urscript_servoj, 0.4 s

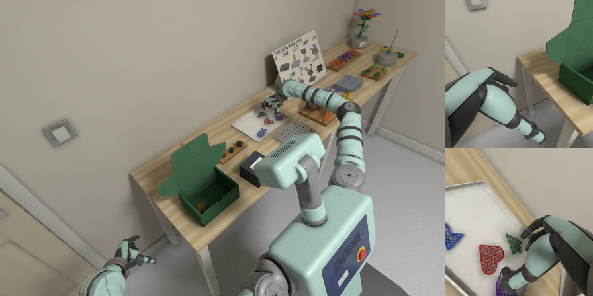R joints 118 89 -96 71 124 -60 16, 689 -461 873, 0 0 -100, 100 10 0, 39, tips 13 4 96, 12 75 97, 5 36 62. L joints -33 85 81 108 148 -83 47, 442 412 974, 0 -57 -82, -100 0 0, 61, tips 13 11 103, 13 -89 104, 5 -37 63. Torso joints 69. Base. Camera 15 403 1698, 56 -43 -71, -67 -74 -8
servoj([2.0549, 1.5585, -1.6784, 1.2408, 2.1614, -1.0452, 0.2762]) # right
rq_move(131) # right
set_thumb([0.013, 0.004, 0.096]) # right
set_index([0.012, 0.075, 0.097]) # right
set_middle([0.005, 0.036, 0.062]) # right
servoj([-0.5813, 1.4907, 1.4147, 1.8782, 2.5783, -1.4469, 0.8130]) # left
rq_move(63) # left
set_thumb([0.013, 0.011, 0.103]) # left
set_index([0.013, -0.089, 0.104]) # left
set_middle([0.005, -0.037, 0.063]) # left
set_torso([0.069])
set_base([0.000, 0.000, 0.0000])

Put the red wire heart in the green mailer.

servoj([1.9432, 1.5522, -1.6926, 1.2946, 2.0711, -0.8820, 0.2977]) # right
set_middle([0.005, 0.037, 0.062]) # right
set_thumb([0.013, 0.010, 0.103]) # left
set_middle([0.005, -0.037, 0.062]) # left
set_base([0.000, 0.000, -0.0001])
